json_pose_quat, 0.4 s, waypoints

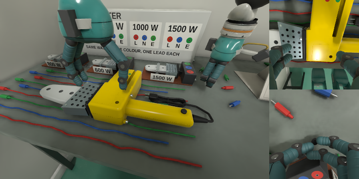R 535 -155 35, 5 -2 -100, -87 49 -6, 0, tips 0 -9 134, 12 12 135, -12 -7 126. L 366 144 105, -1 -1 -100, 0 -100 1, 90, tips 0 54 146, 12 -53 147, -12 -53 147. Base. Head 14 40. Camera 191 20 244, 75 18 -64, 23 -97 0
{"right": {"position": [0.535, -0.155, 0.035], "rotation": [0.018, -0.507, 0.862, -0.021], "gripper": 0.000, "thumb": [0.000, -0.009, 0.134], "index": [0.012, 0.012, 0.135], "middle": [-0.012, -0.007, 0.126]}, "left": {"position": [0.366, 0.144, 0.105], "rotation": [0.003, 1.000, -0.002, -0.004], "gripper": 0.090, "thumb": [0.000, 0.054, 0.146], "index": [0.012, -0.053, 0.147], "middle": [-0.012, -0.053, 0.147]}, "base": [0.000, 0.000, 0.000], "head": [0.237, 0.697]}

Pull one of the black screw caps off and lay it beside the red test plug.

{"right": {"position": [0.535, -0.155, 0.024], "rotation": [0.020, -0.506, 0.862, -0.022], "thumb": [0.000, 0.003, 0.126], "index": [0.012, -0.007, 0.122], "middle": [-0.012, -0.005, 0.128]}, "left": {"position": [0.366, 0.144, 0.104], "rotation": [0.003, 1.000, -0.002, -0.005]}}
